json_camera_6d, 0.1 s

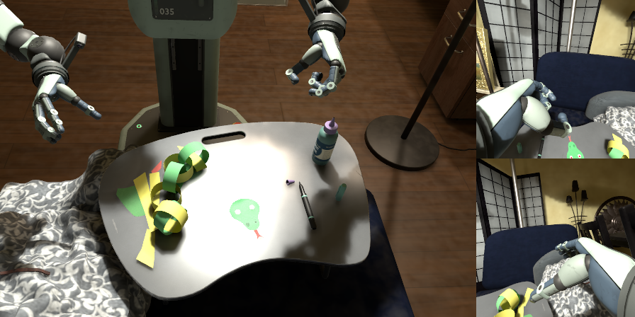R -288 -65 742, 73 69 -2, -36 36 -86, 81, tips 13 -10 103, 18 89 104, 3 90 105, -11 90 102. L 106 -115 697, -66 75 4, -60 -55 58, 18, tips 14 -17 91, 14 -60 92, 5 -37 63, -9 -34 55. Camera 932, 7 -65 -75
{"right": {"position": [-0.288, -0.065, 0.742], "rotation": [0.586, -0.634, -0.505, -0.360, 0.356, -0.863], "gripper": 0.081, "thumb": [0.013, -0.010, 0.103], "index": [0.018, 0.089, 0.104], "middle": [0.003, 0.090, 0.105], "ring": [-0.011, 0.090, 0.102]}, "left": {"position": [0.106, -0.115, 0.697], "rotation": [-0.461, -0.360, -0.811, -0.596, -0.550, 0.584], "gripper": 0.018, "thumb": [0.014, -0.017, 0.091], "index": [0.014, -0.060, 0.092], "middle": [0.005, -0.037, 0.063], "ring": [-0.009, -0.034, 0.055]}}

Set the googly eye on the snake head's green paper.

{"right": {"position": [-0.288, -0.065, 0.742], "rotation": [0.585, -0.635, -0.505, -0.360, 0.355, -0.863], "gripper": 0.081, "thumb": [0.013, -0.010, 0.103], "index": [0.018, 0.089, 0.104], "middle": [0.003, 0.090, 0.105], "ring": [-0.011, 0.090, 0.102]}, "left": {"position": [0.075, -0.096, 0.724], "rotation": [-0.564, -0.364, -0.741, -0.462, -0.605, 0.649], "gripper": 0.017, "thumb": [0.014, -0.018, 0.091], "index": [0.014, -0.058, 0.092], "middle": [0.005, -0.036, 0.063], "ring": [-0.009, -0.034, 0.055]}}
